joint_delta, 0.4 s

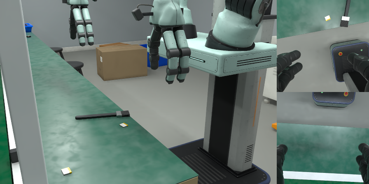R joints -19 32 -1 104 -40 61 -73, 556 -103 202, 1 0 -100, 0 100 0, 152, tips 0 -92 177, 15 90 178, -15 90 178. L joints 15 15 8 126 -46 49 89, 446 318 163, -1 -1 -100, -12 -99 1, 104, tips 0 67 177, 15 -59 178, -15 -59 178. Torso joints 491. Camera 821 896 341, -43 -84 -34, -89 46 -1

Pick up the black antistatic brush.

R502496499503498504496500 L441621495433460468575470t500486500i500519492m500519492
